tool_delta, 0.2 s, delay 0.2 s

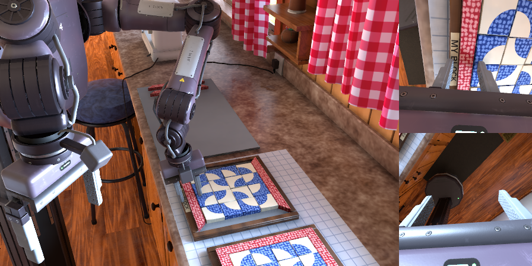R -193 402 416, 0 100 0, -44 0 -90, 110. L -40 724 852, 17 98 5, 95 -17 26, 40. Base. Camera 762, -1 53 85, 100 2 0

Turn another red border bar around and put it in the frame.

R500500500 L505502491500500499501 B500500500
